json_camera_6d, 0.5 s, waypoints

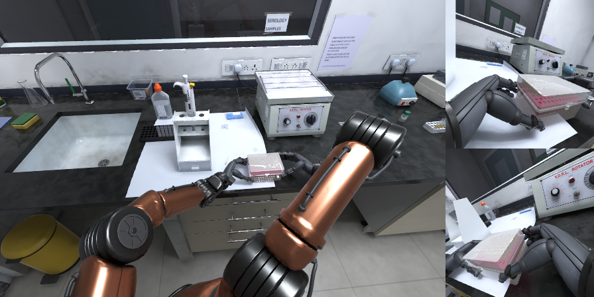R 216 61 735, -95 25 17, -5 -70 71, 81, tips 9 -7 104, 18 90 104, 4 85 105, -11 83 102. L 102 83 750, 91 16 37, 9 81 -58, 79, tips 16 7 104, 16 -88 104, 3 -81 107, -11 -78 102. Camera 613, 0 -71 -70
{"right": {"position": [0.216, 0.061, 0.735], "rotation": [-0.295, -0.673, -0.679, -0.053, -0.698, 0.714], "gripper": 0.081, "thumb": [0.009, -0.007, 0.104], "index": [0.018, 0.090, 0.104], "middle": [0.004, 0.085, 0.105], "ring": [-0.011, 0.083, 0.102]}, "left": {"position": [0.102, 0.083, 0.750], "rotation": [0.398, -0.559, -0.727, 0.090, 0.813, -0.575], "gripper": 0.079, "thumb": [0.016, 0.007, 0.104], "index": [0.016, -0.088, 0.104], "middle": [0.003, -0.081, 0.107], "ring": [-0.011, -0.078, 0.102]}}

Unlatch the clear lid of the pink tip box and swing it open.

{"right": {"position": [0.210, 0.061, 0.736], "rotation": [-0.292, -0.746, -0.598, -0.056, -0.611, 0.790], "gripper": 0.044, "thumb": [0.013, 0.038, 0.101], "index": [0.017, 0.061, 0.108], "middle": [0.004, 0.068, 0.105], "ring": [-0.011, 0.075, 0.103]}, "left": {"position": [0.106, 0.084, 0.753], "rotation": [0.427, -0.503, -0.752, 0.078, 0.849, -0.523], "gripper": 0.065, "thumb": [0.016, -0.046, 0.099], "index": [0.017, -0.057, 0.108], "middle": [0.003, -0.063, 0.104], "ring": [-0.011, -0.077, 0.102]}}
